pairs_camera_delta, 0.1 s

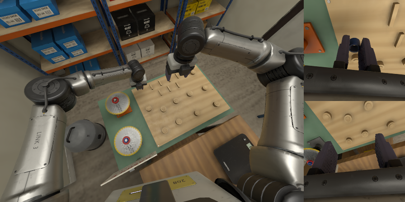R 109 -118 448, 0 36 93, 97 -21 8, 69. L -81 -95 669, 0 36 93, 98 -18 7, 20. Base. Camera 688, 0 -36 -93

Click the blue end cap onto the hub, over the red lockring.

R: position x=+0 y=+0 z=+0 | L: position x=-25 y=+4 z=-52 rotation rx=-0.3 ry=+0.0 rz=+0.0 grip=-10
